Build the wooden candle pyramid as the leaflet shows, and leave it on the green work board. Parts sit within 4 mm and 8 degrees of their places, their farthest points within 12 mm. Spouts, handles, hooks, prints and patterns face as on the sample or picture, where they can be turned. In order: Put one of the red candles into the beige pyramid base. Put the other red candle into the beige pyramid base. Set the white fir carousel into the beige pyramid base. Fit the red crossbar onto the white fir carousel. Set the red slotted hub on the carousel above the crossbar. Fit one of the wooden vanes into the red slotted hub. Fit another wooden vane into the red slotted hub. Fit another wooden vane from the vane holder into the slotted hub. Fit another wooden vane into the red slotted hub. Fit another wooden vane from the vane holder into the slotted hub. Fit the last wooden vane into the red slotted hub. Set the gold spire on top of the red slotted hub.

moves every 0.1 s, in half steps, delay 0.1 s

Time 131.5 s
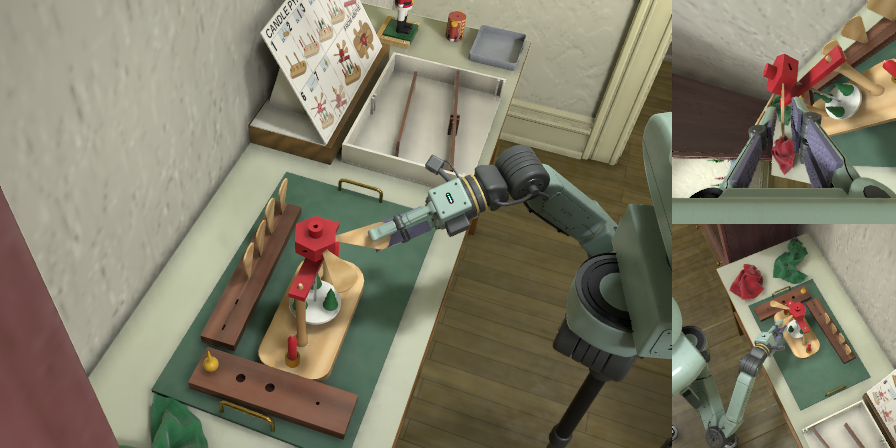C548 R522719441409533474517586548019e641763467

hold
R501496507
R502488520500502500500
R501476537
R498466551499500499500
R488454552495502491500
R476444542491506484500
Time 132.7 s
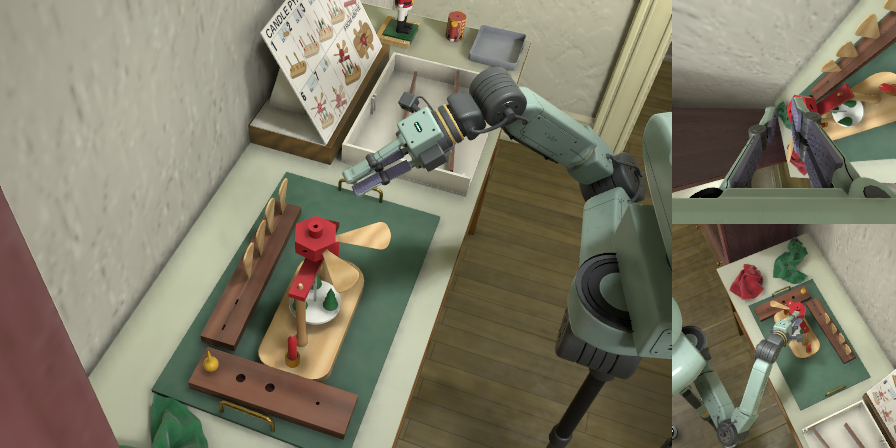C548 R509696452417551477542584533019e626719483

R476476492493506490500
R489490497
hold
hold
hold
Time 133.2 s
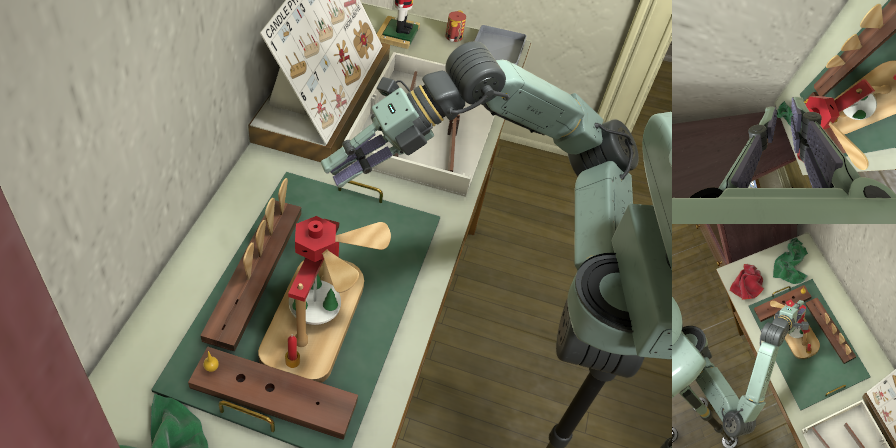C548 R504691451420556478549582528019e622712484

hold
hold
B496495500
B488486500
B480477500
B476470500
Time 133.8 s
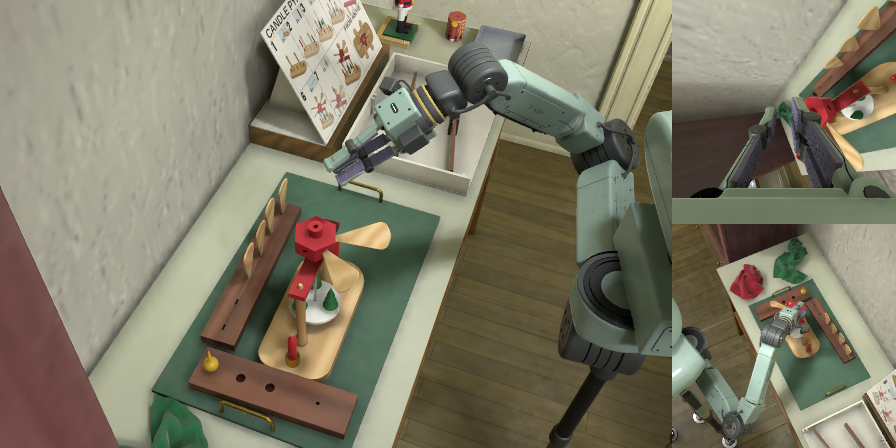C548 R506691452420556478549582529019e624713486

R501500501 B473467500
B474468501
B477472501
B484480500
B492490500
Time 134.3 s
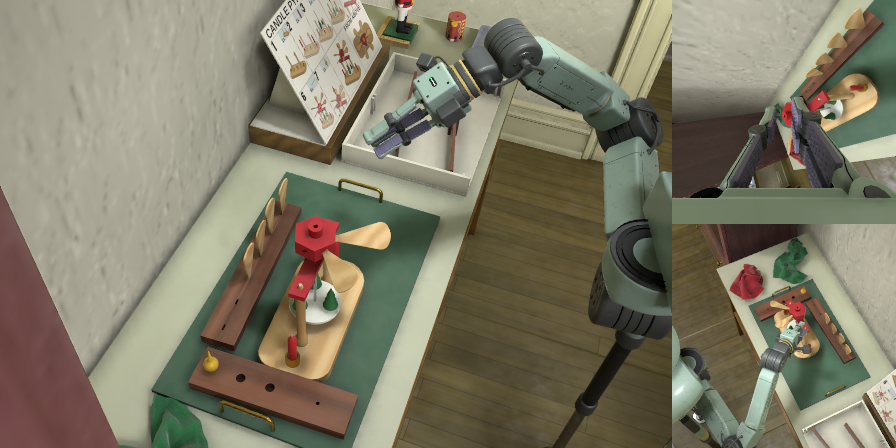C548 R522691468420555478549583528019e639713501

hold
hold
hold
hold
hold
